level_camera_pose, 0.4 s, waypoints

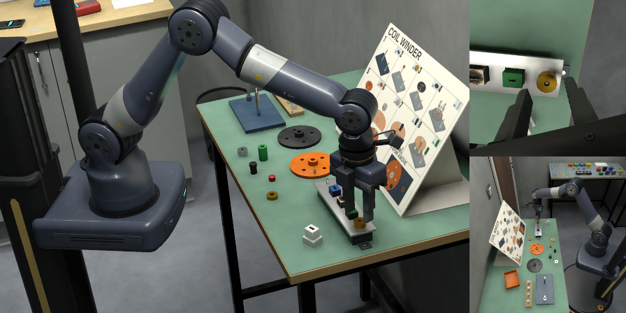R 157 894 1274, 0 100 0, 62 0 -79, 40. Base. Camera 968, -5 50 86, 99 10 0
R539723569500600500562500421040 B500500500

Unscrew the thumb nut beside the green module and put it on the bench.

R539729569500600500562500421034
